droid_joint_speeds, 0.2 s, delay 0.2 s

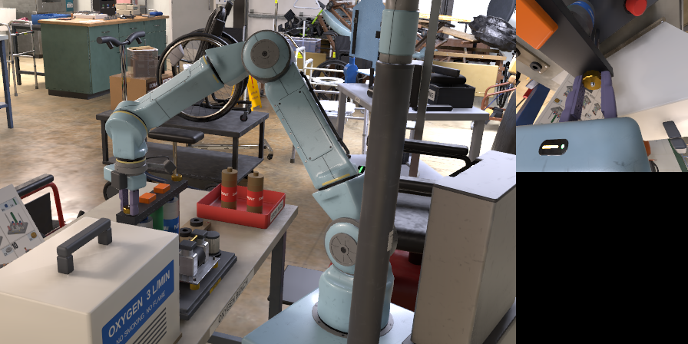R joints 1 31 34 99 -38 66 -66, 527 192 239, 0 0 -100, -100 3 0, 24. Torso joints 501. Base. Camera -420 925 735, 59 -74 -32, -77 -64 4

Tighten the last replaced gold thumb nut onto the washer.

[-0.32, -0.02, -0.41, -0.08, 0.24, -0.01, 1.90, 1.00, 0.000, 0.000, 0.000, 0.00]
